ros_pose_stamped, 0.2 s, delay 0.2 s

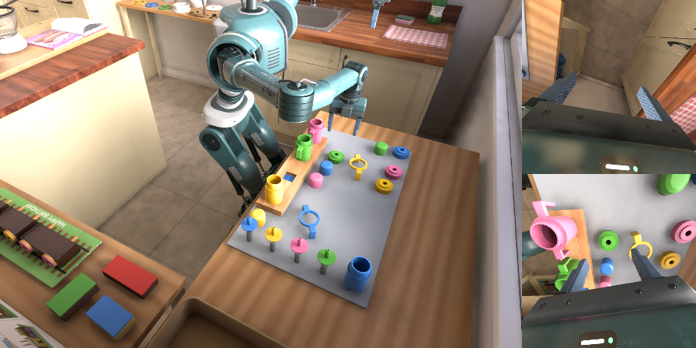R 412 -143 142, 0 0 -100, 100 3 0, 76. L 430 416 340, 0 0 -100, 0 100 0, 110. Base. Camera 441 -1120 791, -23 70 -68, 95 32 0
right_pose: {position: {x: 0.4117, y: -0.1427, z: 0.1423}, orientation: {x: -0.698, y: -0.716, z: 0.000, w: 0.003}}
right_gripper: {position: 0.0762}
left_pose: {position: {x: 0.4303, y: 0.4157, z: 0.3402}, orientation: {x: 0.000, y: 1.000, z: 0.000, w: 0.000}}
left_gripper: {position: 0.1100}
base: {forward: 0.0000, left: 0.0000, turn_left: 0.000}

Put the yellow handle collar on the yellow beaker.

right_pose: {position: {x: 0.4870, y: -0.1844, z: 0.0902}, orientation: {x: -0.652, y: -0.758, z: 0.000, w: -0.002}}
left_pose: {position: {x: 0.4303, y: 0.4158, z: 0.3405}, orientation: {x: 0.000, y: 1.000, z: 0.000, w: 0.000}}
